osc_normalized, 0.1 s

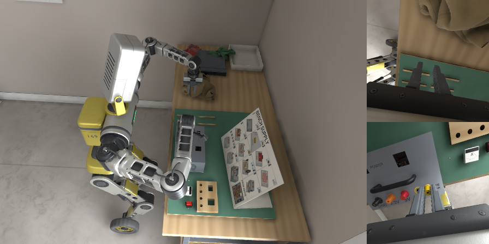R 355 -70 985, 1 0 -100, -5 -100 0, 13. L 386 375 964, 0 0 -100, 100 0 0, 23. Base. Camera 310 -742 1988, 2 64 -76, 100 3 5

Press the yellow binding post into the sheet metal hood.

[-0.018, 0.043, -0.042, 0.000, 0.000, 0.000, 1.00, 0.000, 0.000, 0.000, 0.000, 0.000, 0.000, 0.57, 0.000, 0.000, 0.000]
